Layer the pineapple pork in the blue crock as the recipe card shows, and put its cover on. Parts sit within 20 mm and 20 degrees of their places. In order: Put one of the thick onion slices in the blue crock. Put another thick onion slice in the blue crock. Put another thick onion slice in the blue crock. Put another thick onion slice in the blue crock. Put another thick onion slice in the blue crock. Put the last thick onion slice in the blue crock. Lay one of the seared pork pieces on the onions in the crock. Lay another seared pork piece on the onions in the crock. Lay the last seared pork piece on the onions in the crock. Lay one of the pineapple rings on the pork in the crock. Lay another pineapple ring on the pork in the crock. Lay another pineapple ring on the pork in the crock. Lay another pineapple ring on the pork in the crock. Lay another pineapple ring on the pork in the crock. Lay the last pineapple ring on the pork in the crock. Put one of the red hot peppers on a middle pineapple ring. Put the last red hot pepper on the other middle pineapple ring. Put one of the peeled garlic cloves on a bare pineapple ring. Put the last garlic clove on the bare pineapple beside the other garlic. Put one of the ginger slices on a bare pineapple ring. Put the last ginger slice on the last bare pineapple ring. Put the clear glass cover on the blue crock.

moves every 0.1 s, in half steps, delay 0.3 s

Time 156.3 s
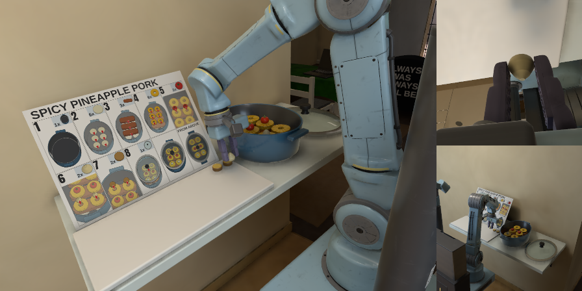C527 R494590403510599486579500561022e549506369

R566472568
R566478568
R570484571
R568492572
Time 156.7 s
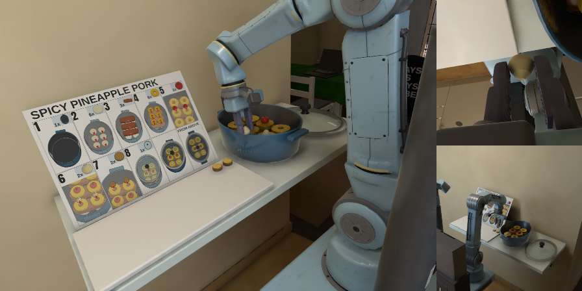C527 R507579415510598486579500561022e555505366

R568502572
R566508568
R557512559
R543514544
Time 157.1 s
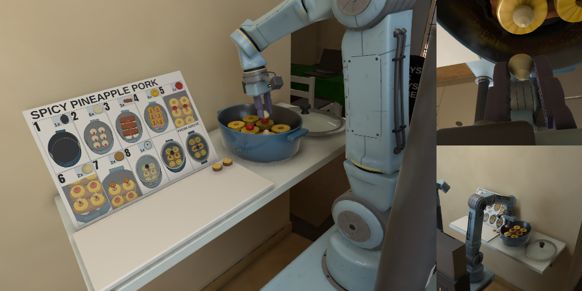C527 R523576430511598486579500561022e557505369

R522508523
R508502507
hold
hold
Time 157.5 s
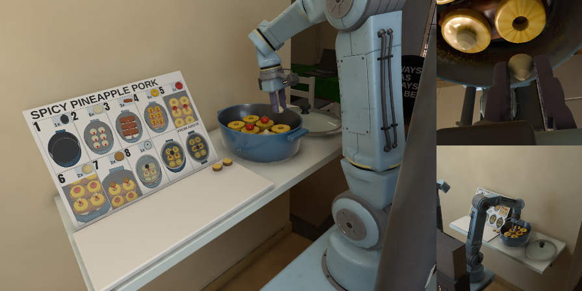C527 R534579441511598486579500561022e556506374

R497520499
R496542497
R497550499
R497548499
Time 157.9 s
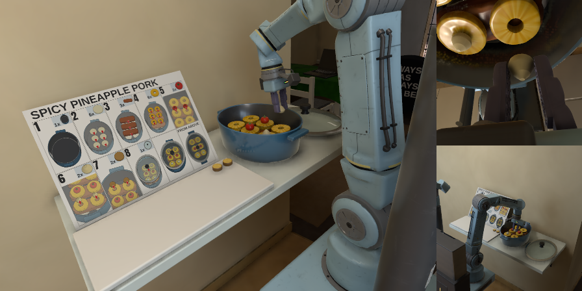C527 R535579442511598486579500561022e556506375

R500536500
R500524500
R500512500
hold
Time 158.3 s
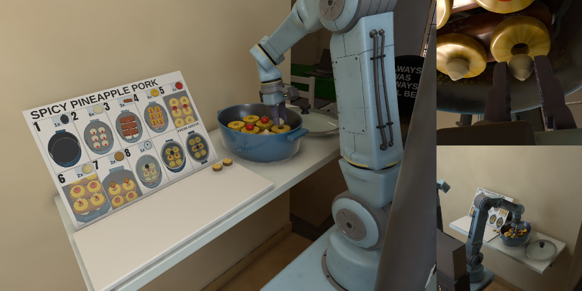C527 R534590441511598486579500561022e554507378

hold
R500502500500500500512
hold
hold
